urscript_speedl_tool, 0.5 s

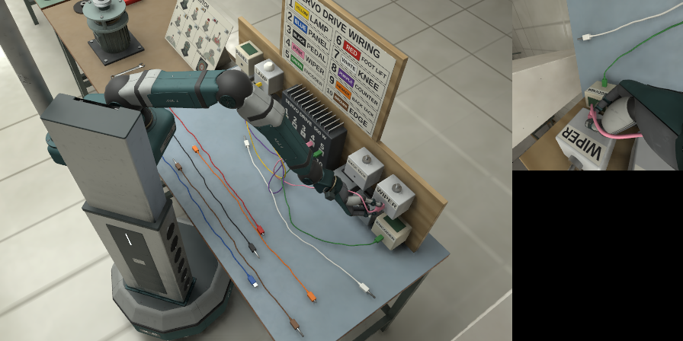R 370 1169 727, 98 -10 -15, 7 98 -17, 3, tips 18 34 124, 18 59 125, 7 45 64. Base. Camera 2158, 0 80 59, 100 0 0

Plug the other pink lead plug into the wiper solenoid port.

speedl(in_tool([0.005, 0.007, -0.089, -0.01, 0.01, -0.02]), a=5)
rq_move(209)
set_thumb([-0.004, -0.044, 0.010])
set_index([-0.007, 0.045, 0.010])
set_middle([-0.002, 0.000, 0.011])
set_base([0.000, 0.000, 0.004])
